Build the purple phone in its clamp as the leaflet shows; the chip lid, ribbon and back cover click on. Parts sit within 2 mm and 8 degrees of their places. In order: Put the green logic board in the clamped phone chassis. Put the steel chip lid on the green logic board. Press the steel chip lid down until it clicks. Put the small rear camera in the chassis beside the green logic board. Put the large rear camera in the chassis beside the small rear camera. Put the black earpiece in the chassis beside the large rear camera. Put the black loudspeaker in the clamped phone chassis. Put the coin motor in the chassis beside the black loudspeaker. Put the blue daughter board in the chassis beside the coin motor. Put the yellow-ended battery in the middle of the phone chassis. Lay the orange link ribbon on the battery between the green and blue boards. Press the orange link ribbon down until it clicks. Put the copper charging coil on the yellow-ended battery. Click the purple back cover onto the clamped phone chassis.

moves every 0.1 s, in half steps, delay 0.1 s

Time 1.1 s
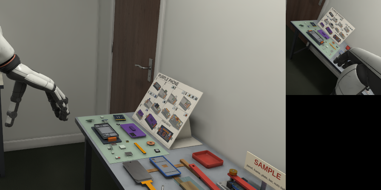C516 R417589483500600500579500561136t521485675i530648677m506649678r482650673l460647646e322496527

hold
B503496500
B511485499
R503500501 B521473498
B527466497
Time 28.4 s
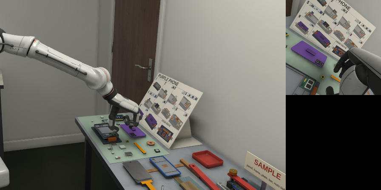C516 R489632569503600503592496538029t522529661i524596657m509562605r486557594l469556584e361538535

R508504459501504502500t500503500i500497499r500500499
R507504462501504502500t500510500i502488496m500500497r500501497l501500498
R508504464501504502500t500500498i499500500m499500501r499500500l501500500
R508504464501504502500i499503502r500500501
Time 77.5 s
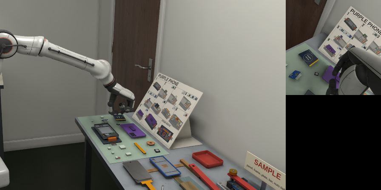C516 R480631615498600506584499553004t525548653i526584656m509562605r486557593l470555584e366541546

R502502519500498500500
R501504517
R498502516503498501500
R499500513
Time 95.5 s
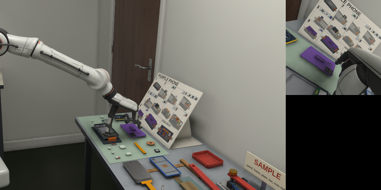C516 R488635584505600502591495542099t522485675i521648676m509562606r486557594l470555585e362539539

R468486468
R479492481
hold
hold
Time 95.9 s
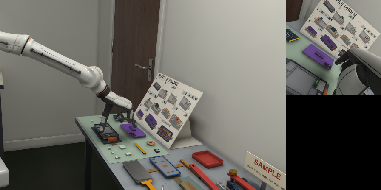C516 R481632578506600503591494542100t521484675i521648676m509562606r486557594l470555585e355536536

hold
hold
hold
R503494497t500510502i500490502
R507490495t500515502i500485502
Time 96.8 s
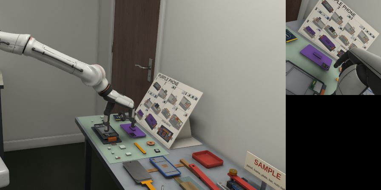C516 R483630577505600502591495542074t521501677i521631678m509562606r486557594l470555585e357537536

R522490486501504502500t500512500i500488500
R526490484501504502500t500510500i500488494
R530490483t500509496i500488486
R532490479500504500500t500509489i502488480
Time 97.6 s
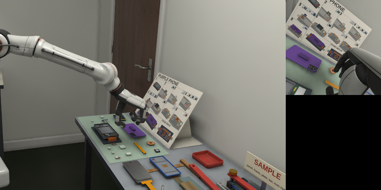C516 R497626569502600504593496536029t522529661i524597657m509562606r486557594l470555585e367540536

R538500477501504502500t502511496i500496500
R537500475503504501500t501509498
R538502477502506499500t500506499
R538504477500506500500t500502500i500499500
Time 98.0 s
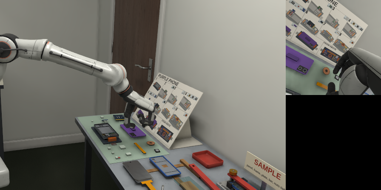C516 R505626564501600504595498532015t524540655i524591657m509562605r486557594l470555585e374544535

R538506477500506500500t500501500
R534506478502506499500t500499499i500497499
R531506482502504499500t501505498i501492497m500500497r500501497l500501497
R531506482500504500500t501501500i501498499m500501500r500501500l500500499
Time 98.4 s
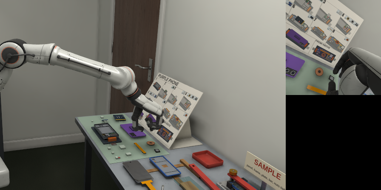C516 R514628559500600505596499528012t524542654i525590657m509562605r486557594l470555585e382548534

R527510482500504500500i500502501m500500501r500500501l500500501
R525510482502504499500t500499501
R524510485502504499500
R520512487
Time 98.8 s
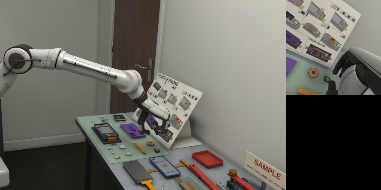C516 R520630555499600506597499525010t525543654i525589657m509562605r486557594l469555585e388552533

R517514488500502500500
R515512489
R514512492500502500500
R510512493
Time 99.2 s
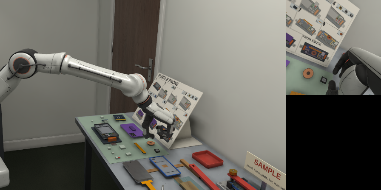C516 R525633553499600506597500524010t524544655i525589657m509562605r486557594l469556585e393556533

R507512495
R505512496501502497500
R503510497
R501508497
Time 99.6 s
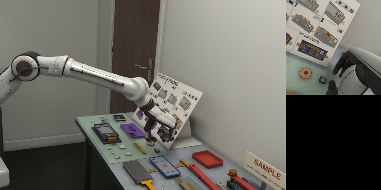C516 R527636552499600507597500523010t524544655i525589657m509562605r486557594l469556585e395558532

R500506500500500500500
R500506500
R500510500
R497516499
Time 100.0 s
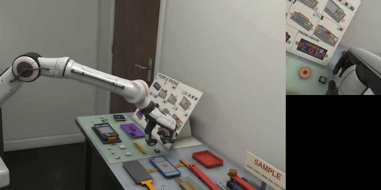C516 R528639551499600507597499522010t524544655i525589657m509562605r486557594l469556585e396559532

R496518500
R498518501
R498516501
R498516501
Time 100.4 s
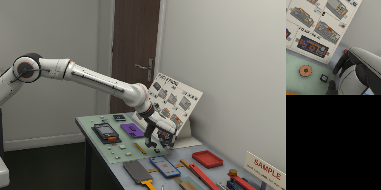C516 R528643551499600507597499522010t524544655i525589657m509562605r486557594l469556585e396559532

R497508499
R497502499
hold
hold
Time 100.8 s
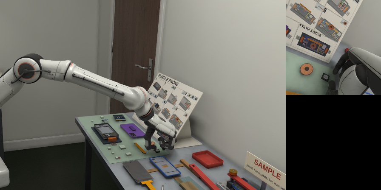C516 R528645551499600507597499522010t524544655i525589657m509562605r486557594l469556585e397560532

hold
hold
hold
R498496501
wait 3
R494506516
R489516529500498500500
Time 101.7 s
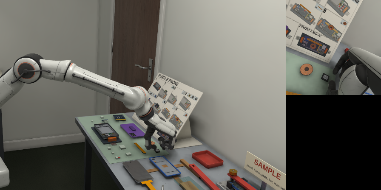C516 R528645551499600507597499522010t524544655i525589657m509561605r486557594l469556585e397560532

R490520526
R496516511
R498510505
hold
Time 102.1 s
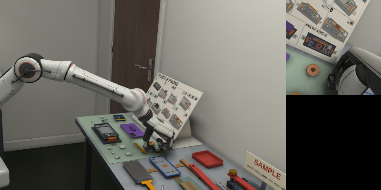C516 R527649556499600507597500523010t524544655i525589657m509561605r486557594l469556585e397560534

hold
Ri499501500
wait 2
R497498499
Ri499501500
Rt500503500i500498500
Rt500505500i500496500
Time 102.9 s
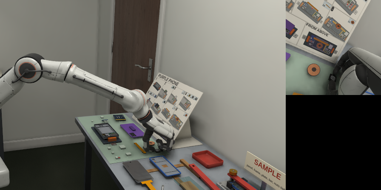C516 R527650556499600507597499523010t524544655i525589656m509561605r486557594l469556585e397560534

hold
Rt500503500i501495500
Rt500502500i501495500
Rt500502500i500499500
Rt500500499i500499499m500500499r500500499l501500499
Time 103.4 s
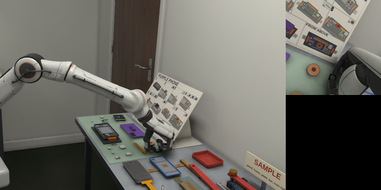C516 R527650556499600507597499523003t524548655i526585657m509561605r486557594l469556585e397560534

Rt500502498i500497498m500500496r500500496l501500496
R498498501m500499495
R498492501t500503499i500496499m500500495r500500496l501501496
R498486501m500500495r500500496l501501496
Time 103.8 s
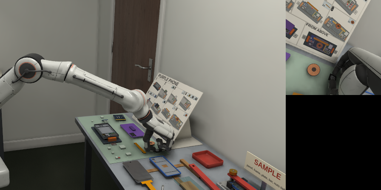C516 R527650556499600507597500523004t524548654i525584656m509561601r486557590l470556581e397560534

R498482501m500500496r500500496
R498480501t501504499m500500496r500501496l500501497
R497480499m500500496r500501496l500501497
R497480499
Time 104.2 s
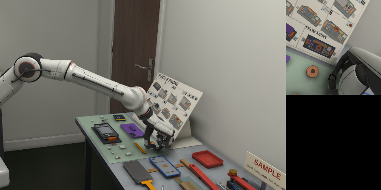C516 R527646556499600507597499523004t524548655i525584657m509561595r486558585l470557577e396559534

Rm500501497r499501498l500501498
R498494501
Rm500502499r499502498
hold
hold
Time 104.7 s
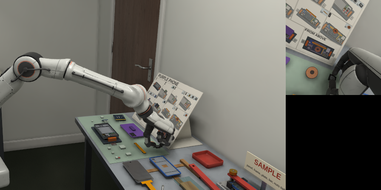C516 R527644556499600507597500523004t525548655i525584657m509563592r486559582l469559574e396559534

R482490510
R464482522500498500500
R440474537500496500500
R424476546500496500500
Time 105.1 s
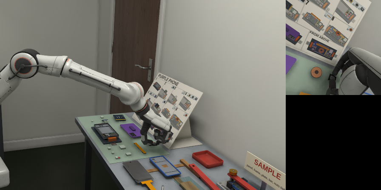C516 R522642559499600507597499524005t525548655i525584657m509563592r485560582l469559574e392556535

R409478557500494500500
R397480565500494500500
R393482569501494502500
R393486569499492503500
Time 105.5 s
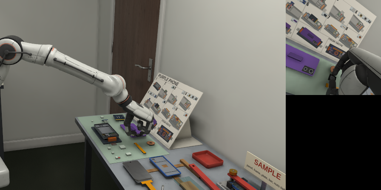C516 R502638572500600507596498528005t525548655i525584657m509563592r485560582l469559574e377545537

R393490569499492503500
R395492568501494502500
R394496566502494504500
R399500564500494504500
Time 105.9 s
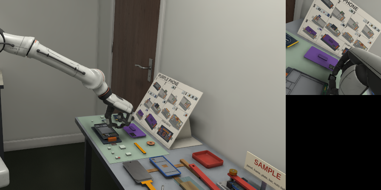C516 R481636585500600507595498532005t525548655i525584657m509563592r485560582l469559574e359537538

R409506557499494503500
R420510551501494502500
R435512542
R453516532502496504500
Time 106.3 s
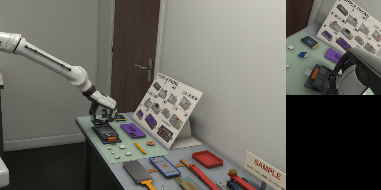C516 R460638599500600507593498536005t525548655i525584657m509563592r485560582l469559574e347534537

R468518521
R481518513
R492508506
hold
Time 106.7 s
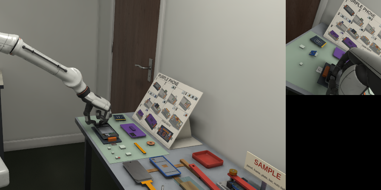C516 R454642603498600507593499537005t525548655i525584657m509563592r485560582l469559574e344534537

R499498498
hold
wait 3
R501500497
hold
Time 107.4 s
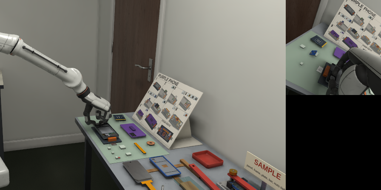C516 R454642603498600507593499537005t525548655i525584657m509563592r485560582l469559574e344534537

hold
hold
R500500500
R500500500503500501500
hold
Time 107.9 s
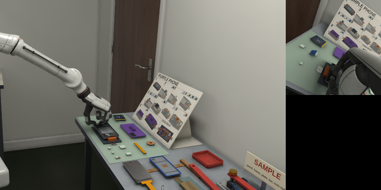C516 R454642603498600508593499537005t525548655i525584657m509563592r485560582l469559574e345534537

R499500498
hold
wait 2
Rt500502499i500498499
Rt500501500i500499500
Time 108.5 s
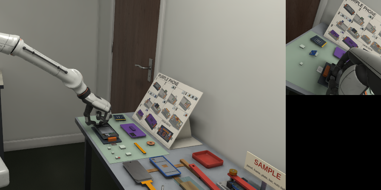C516 R454642603498600509593499537005t525548655i525584657m509563592r485560582l469559574e345534537

Rt500499500i500501500
Rt500498500i500502500
Rt500497500i500503500
Rt500497500i499504500m500499506r500499502l500499502
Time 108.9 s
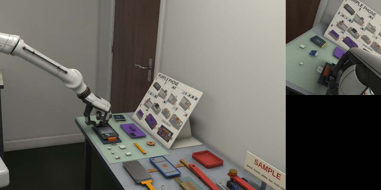C516 R454642603498600509593499537006t525547655i525585657m509563592r485560582l469559574e345534537

Rm500499508l500500505
Rm500500509r500498509l500500505
Rm500500503l500500504
Rm500500503r500500505l501497505
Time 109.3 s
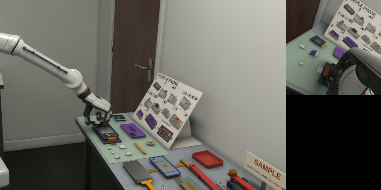C516 R454642603498600509593499537010t524544655i525589657m509562600r486558586l469558579e345534537

R499496498m499500503r500500503l501498505
R499492498r500500503l501498503
R499486494501500502500m500500503
R502484486
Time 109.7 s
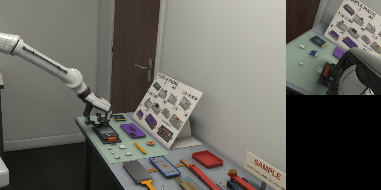C516 R454642603498600509593499537011t524544655i525589657m509562603r486557592l469556584e345534537

R508488479l501500500
R511492475
R506494480
R501496488
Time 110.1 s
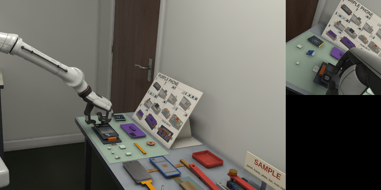C516 R455640599497600509593500537011t524544655i525590657m509562605r486557593l470555584e344534536

hold
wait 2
R500498500
hold
hold
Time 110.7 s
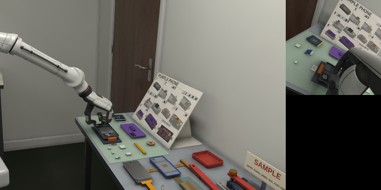C516 R456639598497600509593500537011t524544655i525590657m509562605r486557593l470555584e344534536

hold
R505494482499512498500t500501500i500499500
R511490465499524498500t500507497i501492497m500500499r500500499l500500499
R517488449500536500500t500502500i500497500m500500501r500500501l500500501
R521492434498546501500t501504498i501495498m499500500r500500499l501500500
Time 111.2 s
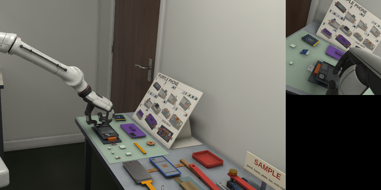C516 R457638594498600509596499529007t524546654i525587656m509562605r486557593l470555584e342534535

R526496425496554500500t501513495i502488494m500500497r500500497l501501497
R529498417496560500500t500499500i500499500m500500501r500500501l501500500
R532500414496562500500t499496503i499504503m500500502r500500502l500500501
R531504412496564500500
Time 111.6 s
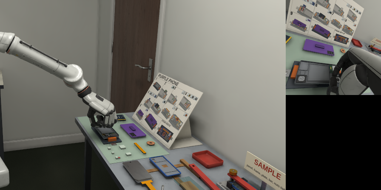C516 R463637579501600509600500490000t525555651i527578653m509562603r486557592l470556583e342534534

R534506409494566501500
R532508409494564501500
R532510409494564501500
R533512411494564501500
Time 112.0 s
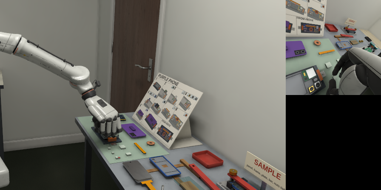C516 R469638562503600507587501450004t524548655i525585657m509562606r486557594l470555585e348535536

R530514419496558500500
R528516429496550502500
R523516438496544502500
R519516448496536502500
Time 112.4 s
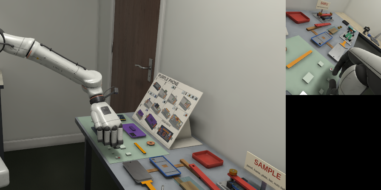C516 R476641544505600504557501418004t524548655i525585657m509562606r486557594l470555585e360538539

R512516462498526501500
R508514474498516501500
R504508485
hold
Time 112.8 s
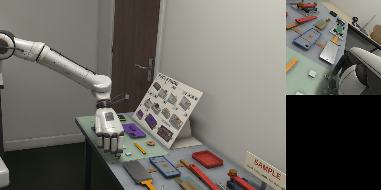C516 R480645533504600502535501406004t524548655i525585657m509562606r486557594l470555585e369541539

R497498499
hold
hold
hold
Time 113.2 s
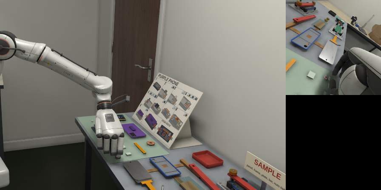C516 R480645533504600502534500406004t524548655i525585657m509562606r486557594l470555585e369541539

hold
R513508505m499500500
R524516509
R521522508
R511518504i501500500
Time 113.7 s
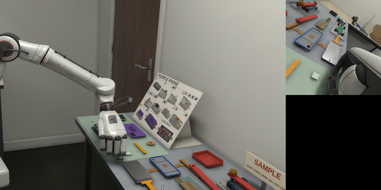C516 R484648534504600501534500406004t524548655i525585657m508562606r486557594l470555585e372543540

R503510501
hold
hold
Ri499501500
hold
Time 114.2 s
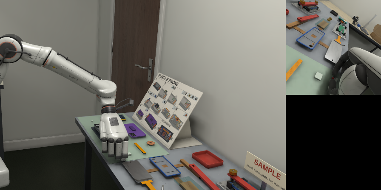C516 R485650534504600502534500406004t524548655i526585656m508562606r486557594l470555585e374544541

hold
R497500499t500505500i499496501m501500500
Ri500496501
Rt500505500i500495501
Rt500504500i501495500
Ri501495500
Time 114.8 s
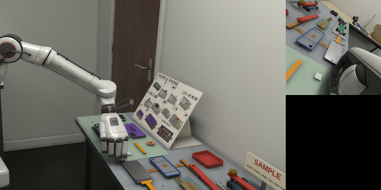C516 R485650534505600501534500406000t524553655i526582657m509562605r486557594l470555585e374544541

Rt500498500i500498500
Rt500501498i500498498m500500499r500500499l500500499
Rt500503498i500497498m500500495r500500496l501500496
R498498501t501504498
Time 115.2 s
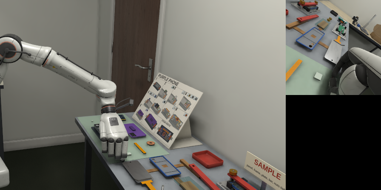C516 R485650534505600501534500406000t524553655i526579657m509562605r486557594l470555584e374544541

R500492500m500500495r500500496l501501496
R500486500m500500495r500500496l501501496
R500480500t500502499i500499499r500500496
R500478500m500501497r500501497l500501498
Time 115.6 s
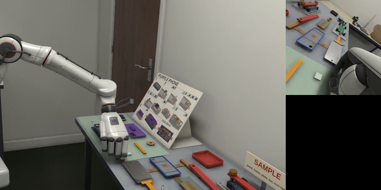C516 R485649534504600501534500406000t525553654i526579657m509562598r486557588l470556579e374544541

R499478498r500502498
R499484498
hold
R498498501
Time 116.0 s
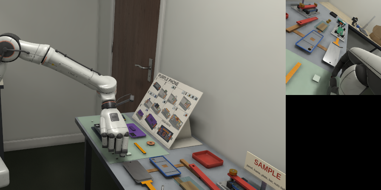C516 R485645534504600502534500406000t524554654i526579656m509563596r486559585l470557577e373543540

Rm500499501r499500501l500500501
hold
hold
R490490517
R482480539
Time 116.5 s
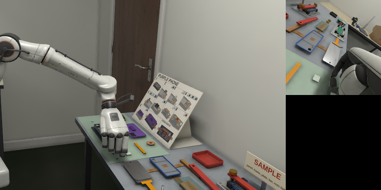C516 R485645534504600502534500406000t524554654i526579656m509562596r486558586l469557578e373543541

R472474565499498498500
R465476585
R459480601
R454482614502498499500
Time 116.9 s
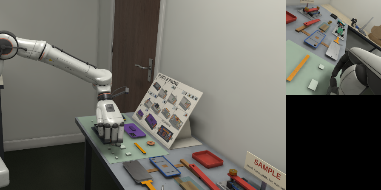C516 R479640550506600501535499406000t524554654i526579656m509562596r486558586l469557578e368542544

R452484619
R451488618i500497499r500500499l501500499
R451494618t500503499m500501499r500501498
R454498614503498501500m500501498l501500498
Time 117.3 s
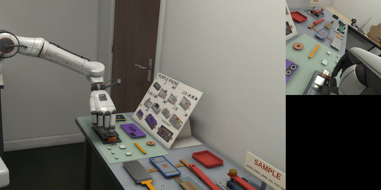C516 R468637576507600501536499407000t524554654i526579656m509562596r486558585l469557577e365542550

R459504605m500501497r500501497l501501498
R462508593503498501500i501496499m500500497l500501498
R469514575r500501498
R477516556t501504498i501496498m500500498
